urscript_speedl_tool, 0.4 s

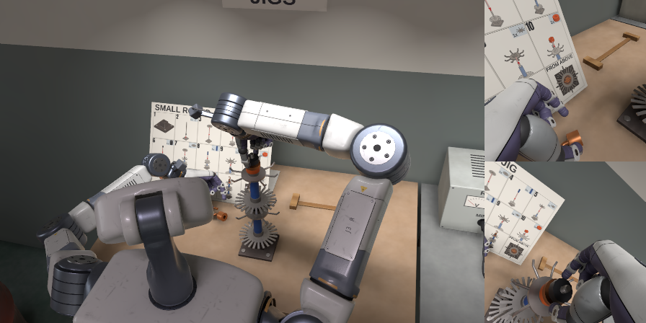R -33 737 931, 0 100 -1, 43 1 90, 23, tips 15 21 124, 15 72 125, 6 44 68, -10 42 59, -22 40 54. L -155 1002 1056, 42 82 -39, -68 1 -73, 25, tips 15 -19 124, 15 -75 125, 6 -44 74, -10 -41 66, -21 -39 60. Base. Camera 1075, -5 63 78, 100 8 0

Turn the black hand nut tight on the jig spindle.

speedl(in_tool([0.000, -0.002, -0.001, -0.01, 0.00, -2.04]), a=5) # right
rq_move(194) # right
set_thumb([0.000, 0.000, 0.000]) # right
set_index([0.000, 0.000, 0.000]) # right
set_middle([0.000, -0.001, 0.009]) # right
set_ring([0.000, 0.000, 0.007]) # right
set_little([0.000, 0.000, 0.006]) # right
speedl(in_tool([0.000, 0.000, 0.000, 0.00, 0.00, 0.00]), a=5) # left
rq_move(187) # left
set_thumb([0.000, 0.000, 0.000]) # left
set_index([0.000, 0.000, 0.000]) # left
set_middle([0.000, 0.000, 0.000]) # left
set_ring([0.000, 0.000, 0.000]) # left
set_little([0.000, 0.000, 0.000]) # left
set_base([0.000, 0.000, 0.000])
